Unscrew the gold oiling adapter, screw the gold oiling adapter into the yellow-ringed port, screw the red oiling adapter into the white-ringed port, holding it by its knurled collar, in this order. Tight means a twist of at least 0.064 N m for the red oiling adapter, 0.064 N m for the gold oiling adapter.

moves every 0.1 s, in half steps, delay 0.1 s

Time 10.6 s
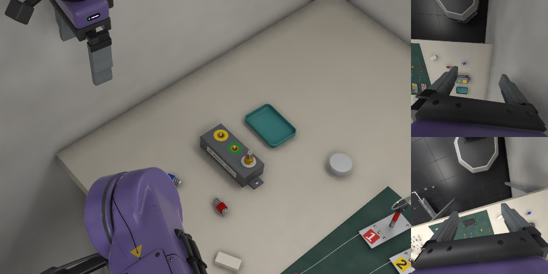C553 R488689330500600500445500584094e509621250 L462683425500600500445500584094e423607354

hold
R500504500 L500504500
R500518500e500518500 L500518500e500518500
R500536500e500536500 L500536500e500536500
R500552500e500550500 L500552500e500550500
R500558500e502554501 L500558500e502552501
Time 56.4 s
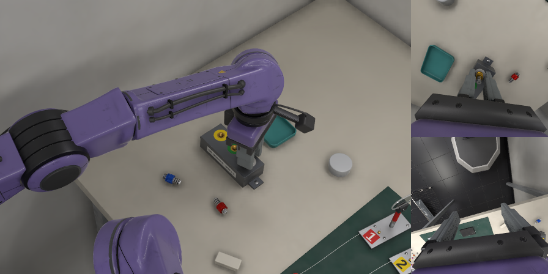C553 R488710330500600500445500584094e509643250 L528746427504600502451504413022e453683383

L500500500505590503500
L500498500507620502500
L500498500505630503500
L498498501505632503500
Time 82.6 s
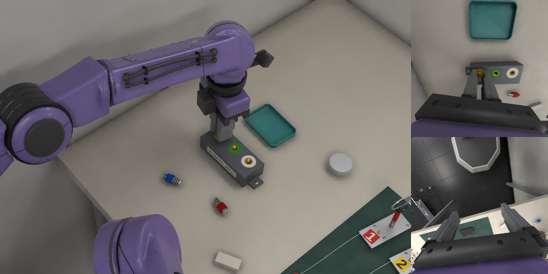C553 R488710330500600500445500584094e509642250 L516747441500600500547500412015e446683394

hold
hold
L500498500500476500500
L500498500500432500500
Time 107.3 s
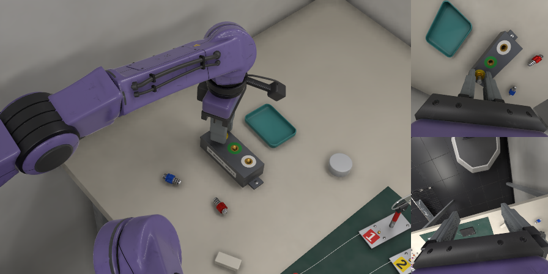C553 R488710330500600500445500584094e509642250 L516747441500600500463500407022e449684391

hold
hold
L498500501500500500488
hold
hold
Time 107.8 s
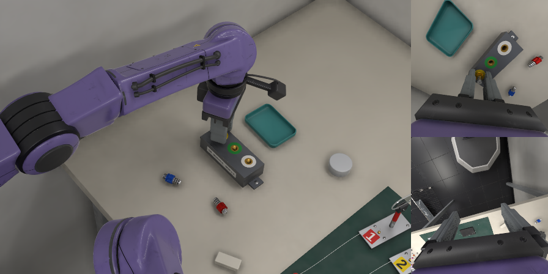C553 R488710330500600500445500584094e509642250 L516747441500600500464500407015e449684391

L500500500500500500494
L500500500500508500494
L500500500500546500500
L500500500500588500500
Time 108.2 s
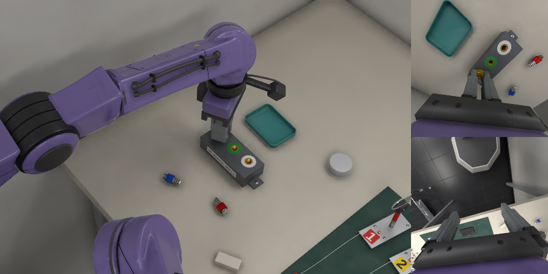C553 R488710330500600500445500584094e509642250 L516747441500600500461500408015e449684391

L500500500500616500500
L500500500500624500500
L500500500500626500500
L500500500500626500500e501496496
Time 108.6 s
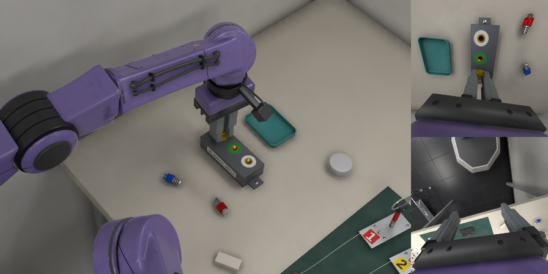C553 R488710330500600500445500584094e509642250 L516747441500600500410500456015e449684391

L500500500500626500500
L500500500502626499500
L500500500502628499500
L500500500502628499500
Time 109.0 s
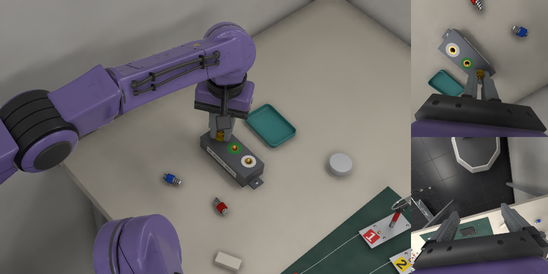C553 R488710330500600500445500584094e509642250 L516747441501600500406500534015e449683391

L500500500500626500500
L500500500501626502500
L500500500501626502500
L500500500500628500500
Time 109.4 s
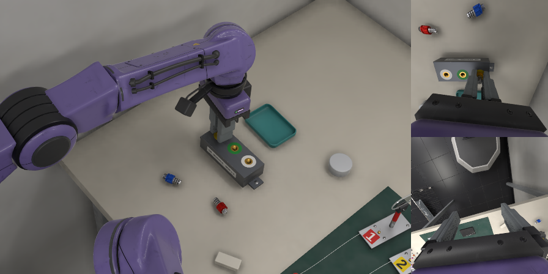C553 R488710330500600500445500584094e509642250 L516747441500600500459500591015e448682391

L500500500500626500500
L500500500502626499500
L500500500502626499500
L500500500500628500500
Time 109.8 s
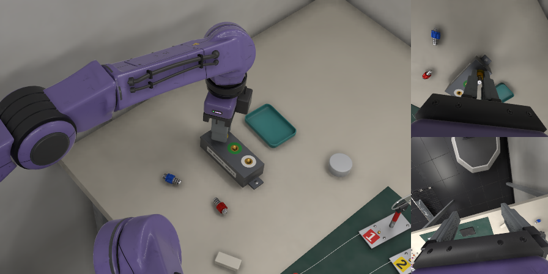C553 R488710330500600500445500584094e509642250 L516747441500600500537500593015e448683392

L500500500500628500500
L500500500500626500500
L500500500502626499500
L500500500502626499500
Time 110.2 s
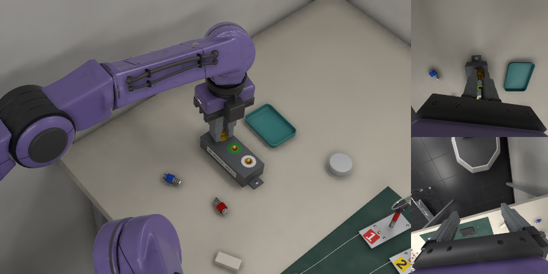C553 R488710330500600500445500584094e509642250 L516747441500600500593500537015e447683393

L500500500500626500500
L500500500500624500500
L500500500500614500500
L500500500502602499500
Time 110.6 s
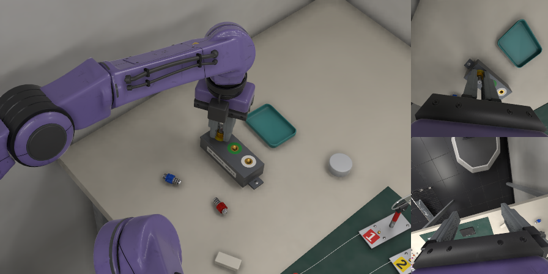C553 R488710330500600500445500584094e509642250 L516747441500600500592500460015e447683394

L500500500500584500500
L500500500500570500500
L500500500500554500500
L500500500500542500500
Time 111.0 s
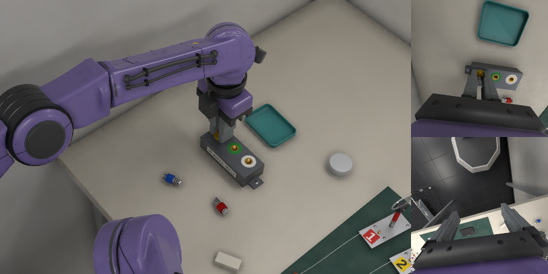C553 R488710330500600500445500584094e509642250 L516747441500600500559500419015e447684394

L500500500500526500500
hold
hold
hold
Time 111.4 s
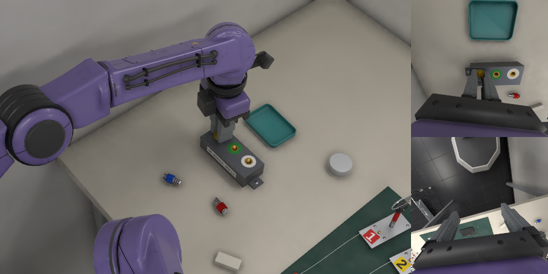C553 R488710330500600500445500584094e509642250 L516747441500600500547500411015e447684394

L498500501500500500510
hold
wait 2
L502496499
L501478498
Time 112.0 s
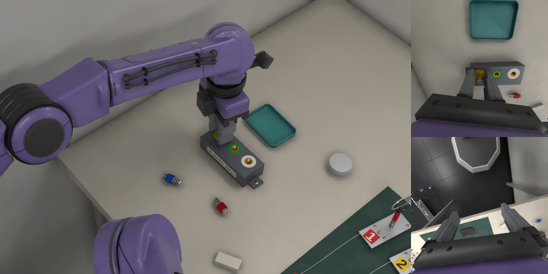C553 R488710330500600500445500584094e509642250 L515747441500600500546500411025e446683394

L500458494500494500500
L499440480497470505500
L497438459492442510503
L499456440487418514500
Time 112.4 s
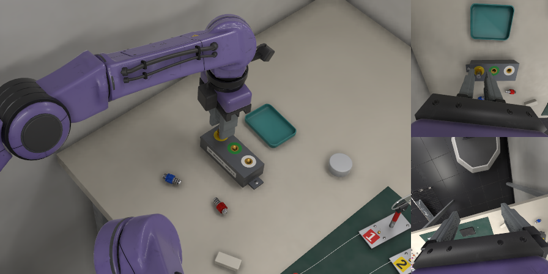C553 R488710330500600500445500584094e509642250 L516741440500600500552500414025e446680394

L500478432483404515500
L499498426480398511500
L499506426480394510503
L498508424479394506500e475426492
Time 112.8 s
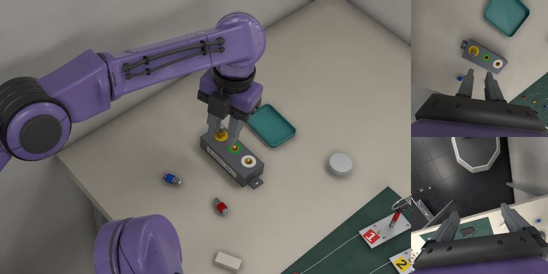C553 R488710330500600500445500584094e509642250 L516736429495599489589500455028e447676391

L498512424476394502500e472424487
L498518424477396498500
L497526428478398496500
L498540445484420494500
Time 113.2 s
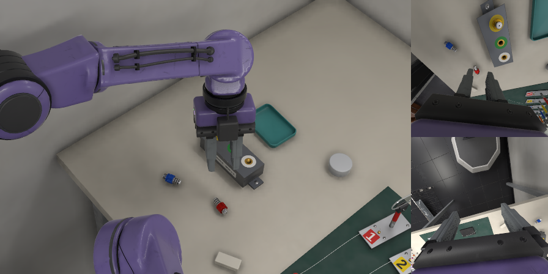C553 R488710330500600500445500584094e509642250 L515738415506597475598500521031e442662390

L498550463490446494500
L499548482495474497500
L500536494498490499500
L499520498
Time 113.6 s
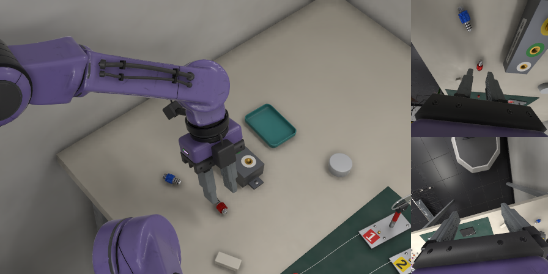C553 R488710330500600500445500584094e509642250 L515746407519594472582500557031e439655388

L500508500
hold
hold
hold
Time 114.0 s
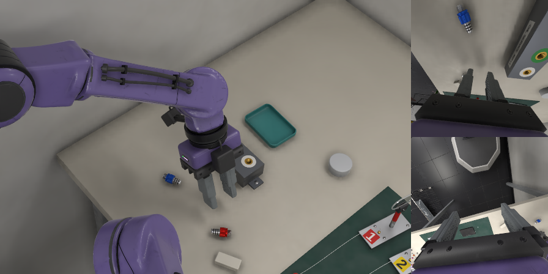C553 R488710330500600500445500584094e509642250 L515749407520594472581500558031e439656388

L500492494500488500500
L500484485500474500500
L500482471500450500500
L499488459500430500500
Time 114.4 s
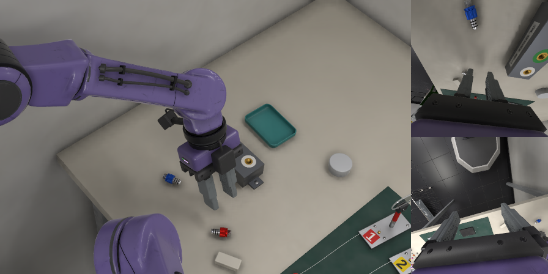C553 R488710330500600500445500584094e509642250 L515747405523594474575500566031e438654387

L498496453500418500500
L498500455500416500500e507454411
L498502461500424500500
L498506469500438500500
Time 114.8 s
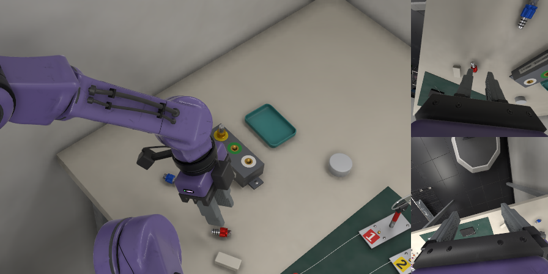C553 R488710330500600500445500584094e509642250 L515746397533594489533500594031e438644375

L499512480500460500500
L499516490500480500500
hold
L499506498
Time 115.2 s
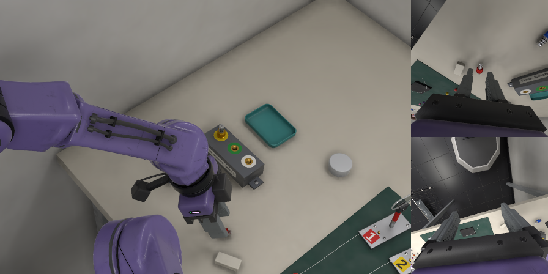C553 R488710330500600500445500584094e509642250 L515748393534594497510500600031e440642365

L499502498500500500500
L499500498
hold
L501500502
L502510501500498500500
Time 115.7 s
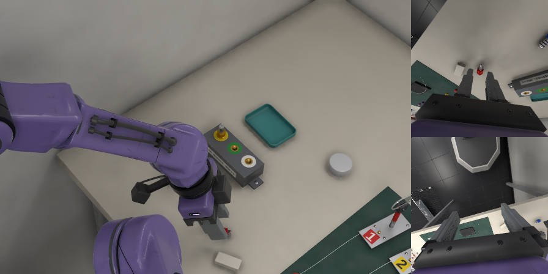C553 R488710330500600500445500584094e509642250 L515749393534594497509500600031e440642364

L502518501
L502526499
L502524499
L500522500
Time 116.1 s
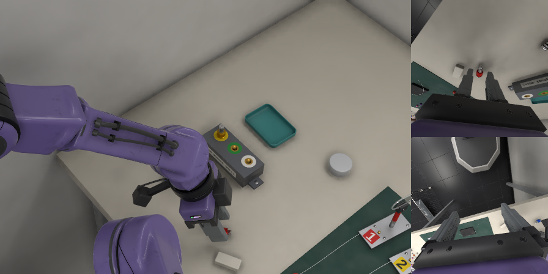C553 R488710330500600500445500584094e509642250 L515752393534594497508500600031e441644365

L500514500
L500508500
hold
hold
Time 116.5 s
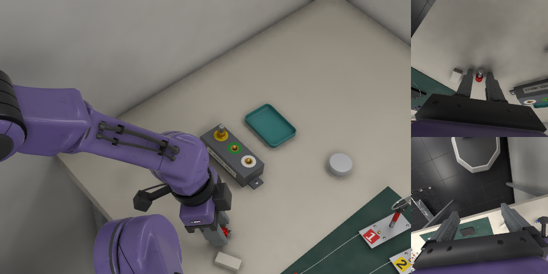C553 R488710330500600500445500584094e509642250 L515755393534594497508500600031e442645366

L500498500500498500481
hold
hold
L500500500500500500495
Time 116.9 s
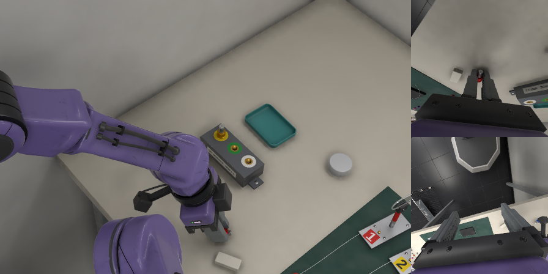C553 R488710330500600500445500584094e509642250 L515755393534594498508500600015e442645366

hold
L500500500500500500495
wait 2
L500482500
L500462500
L500434500
L498416501
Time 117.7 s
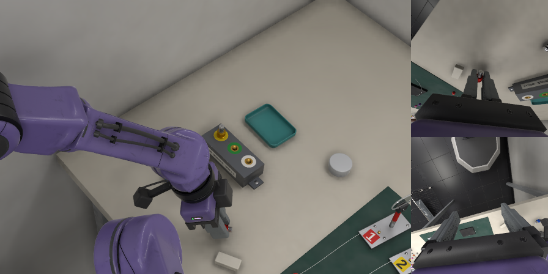C553 R488710330500600500445500584094e509642250 L515751394535594498508500600015e441644365

L500412500
L500424500
L500454500e481484497
hold
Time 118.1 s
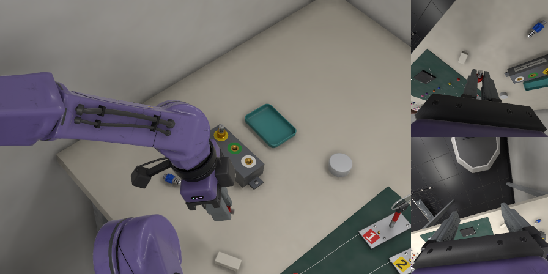C553 R488710330500600500445500584094e509642250 L515736393535594498508500600015e436638361

hold
hold
hold
hold
L499502496501504502500
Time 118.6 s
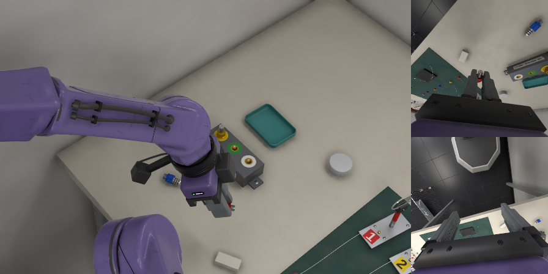C553 R488710330500600500445500584094e509642250 L515735394534594498508500600015e435637361

L494508493500512506500
L489516489501526512500e502508524
L484524486503540520500e504514538
L476532486507554527500e509520543
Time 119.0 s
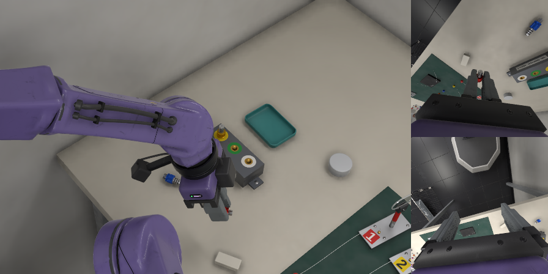C553 R488710330500600500445500584094e509642250 L514736392529595495518500598015e435638363

L471536491513566534500e515528541
L469536502521578540500e522536537
L474530517530586544500e529542530
L482520534541590545500e532542518
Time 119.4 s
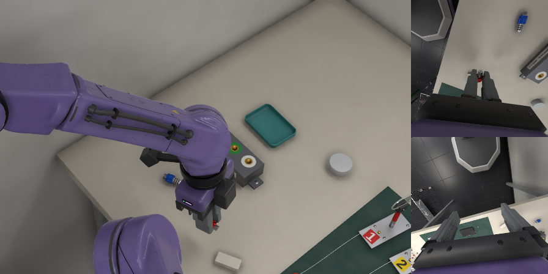C553 R488710330500600500445500584094e509642250 L509743391505600497558500581015e438642371

L495508549548590541500e531538508
L510498560554586533500e525530502
L525486564556578524500e519522501
L535478561554570517500e510516506
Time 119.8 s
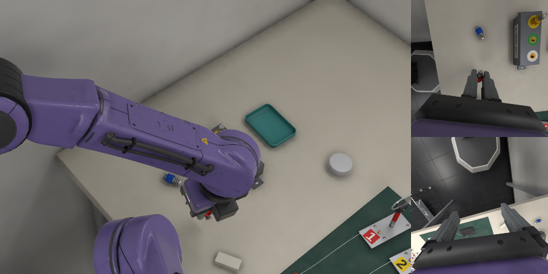C553 R488710330500600500445500584094e509642250 L508744400488595530593500537015e443649374

L542470557548562510500e503510512
L547466552542554503500e498508515
L548464547537544500500e495508520
L546464539531538498500e493506520
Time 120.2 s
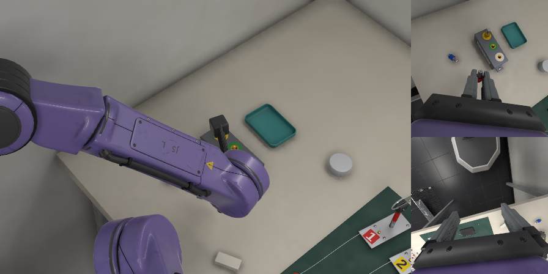C553 R488710330500600500445500584094e509642250 L516739411499581559600501500015e444652376

L540466533526530495500e492506523
L531472523519522495500e491504521
L521480515514514496500e493504514
L510488508506508498500
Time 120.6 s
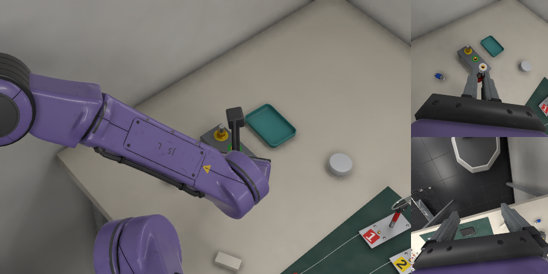C553 R488710330500600500445500584094e509642250 L523733416512571569598500483015e443654380

L505494503
hold
hold
hold
L503502512514500498500
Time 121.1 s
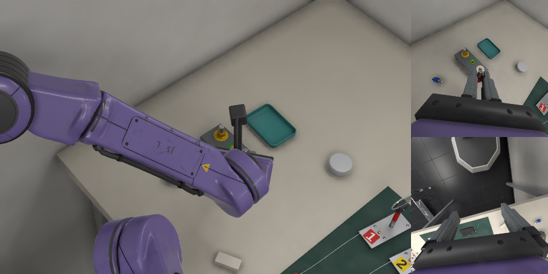C553 R488710330500600500445500584094e509642250 L524732417514570570598500480015e442654381

L509506525528500495500
L515514540547500491500
L517520549557500489500
L515532541551500490500
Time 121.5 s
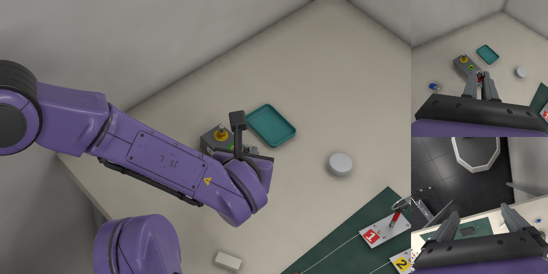C553 R488710330500600500445500584094e509642250 L526733421516558580598500481015e446656377

L512538528535502493500e539556475
L506540513519502495500e525546491
L501534504
L500522500
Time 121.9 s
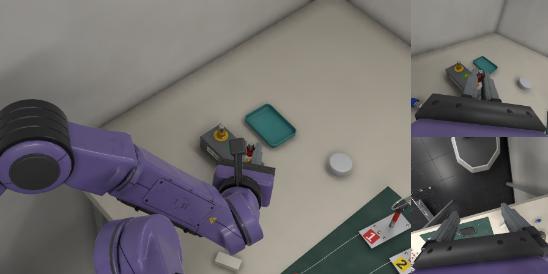C553 R488710330500600500445500584094e509642250 L528739427519536591598500480015e454666371

hold
hold
hold
L498504501498500501500
L498508501
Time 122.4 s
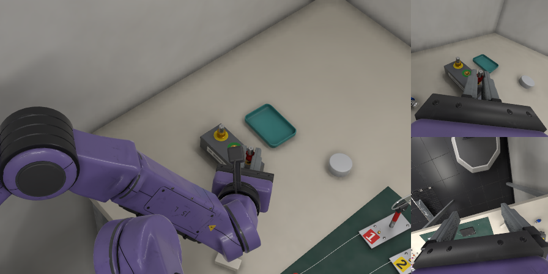C553 R488710330500600500445500584094e509642250 L528742427519535592598500480015e455668371

L500510500
L500508500498500501500
L500508500
L499506498
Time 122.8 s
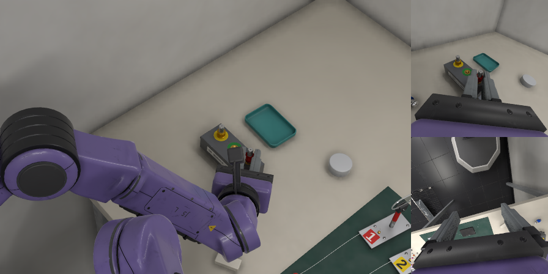C553 R488710330500600500445500584094e509642250 L528744427519536591598500480015e455669371

hold
hold
L499504498500500500517
hold
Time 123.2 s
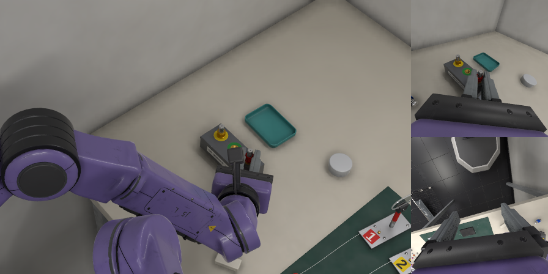C553 R488710330500600500445500584094e509642250 L528744427519536591598500480016e455669371

L500502500
hold
L500498500498500501500
L500496500492500500500
L500494500484502500500
